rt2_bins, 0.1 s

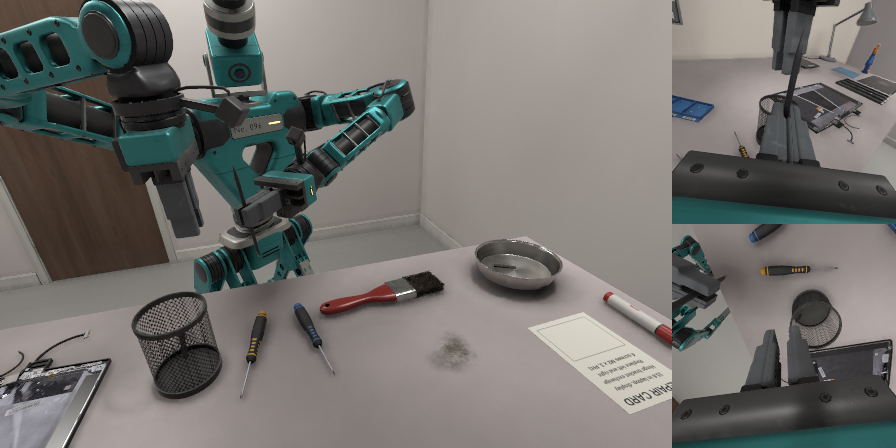R 433 -352 208, -6 6 -100, 78 -62 -9, 14. L 408 -254 179, 21 -97 -9, -98 -21 0, 5. Camera 846 -504 369, -64 65 -41, 73 68 -7

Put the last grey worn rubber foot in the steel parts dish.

0 129 125 125 126 130 114 218 128 128 128 128 128 128 242
